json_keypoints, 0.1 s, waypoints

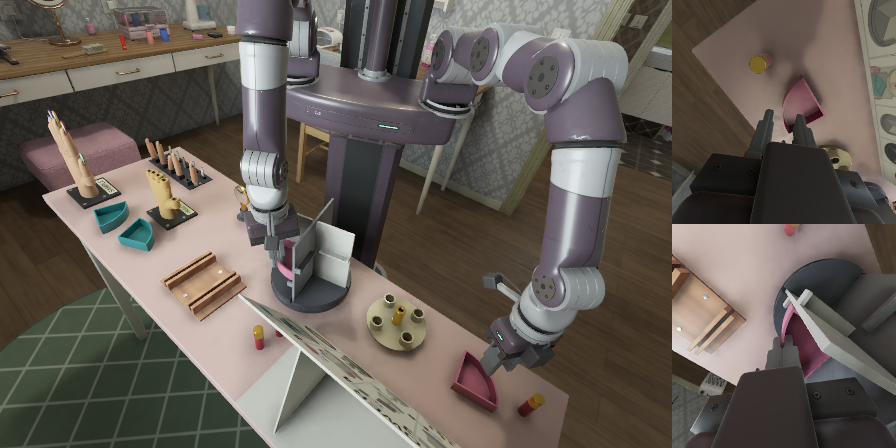R 429 -93 97, -3 5 -100, -57 82 6, 3. L 519 361 69, 0 0 -100, 45 -89 0, 30. Base. Camera 871 96 618, -74 -12 -66, -24 97 9
{"right": {"points": [432.6, -99.3, 216.7, 435.9, -102.6, 96.2, 422.7, -83.4, 97.6]}, "left": {"points": [518.9, 360.8, 188.9, 530.2, 338.4, 68.9, 507.5, 383.0, 68.9]}, "base": [0.0, 0.0, 0.000]}

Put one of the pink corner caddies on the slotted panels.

{"right": {"points": [431.9, -99.0, 208.3, 434.2, -101.5, 87.9, 423.1, -85.0, 89.0]}, "left": {"points": [518.6, 360.1, 189.2, 529.9, 337.7, 69.3, 507.3, 382.4, 69.2]}, "base": [0.2, 0.1, 0.001]}
